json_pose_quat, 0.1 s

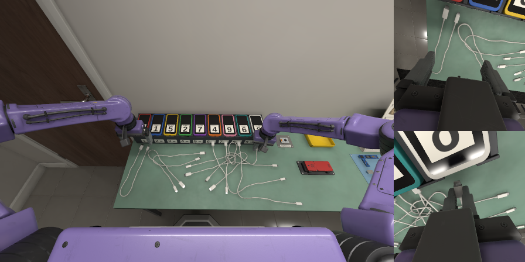R 492 -316 855, -2 0 -100, -20 -98 0, 15. L 460 258 978, 0 0 -100, 0 -100 0, 94. Base. Head 0 55. Camera 122 0 1542, 57 0 -82, 0 -100 0
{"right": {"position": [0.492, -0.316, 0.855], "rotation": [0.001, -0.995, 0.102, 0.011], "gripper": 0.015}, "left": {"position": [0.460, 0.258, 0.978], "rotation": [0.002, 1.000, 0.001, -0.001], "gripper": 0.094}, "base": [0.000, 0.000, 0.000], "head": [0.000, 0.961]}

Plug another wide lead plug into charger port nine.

{"right": {"position": [0.507, -0.305, 0.839], "rotation": [0.000, -1.000, 0.014, 0.011], "gripper": 0.000}, "left": {"position": [0.461, 0.258, 0.978]}}
